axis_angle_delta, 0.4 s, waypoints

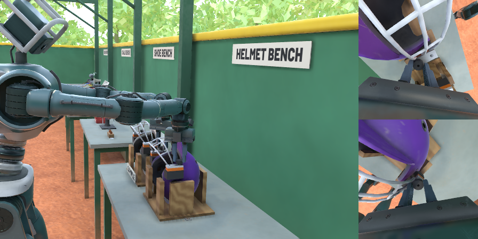R 595 -93 243, 1 -1 -100, 83 -56 2, 27. L 591 135 238, 0 -1 -100, -74 67 -1, 27. Base. Camera 149 -1361 640, 32 93 -18, 95 -32 3

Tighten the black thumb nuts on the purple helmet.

right position: 0.0 0.0 0.0; rotation: 0.00 0.00 1.00 13.3; gripper: 4.2
left position: -0.1 0.0 0.0; rotation: 0.01 0.03 1.00 13.1; gripper: 4.2
base: 0.0 0.0 0.0
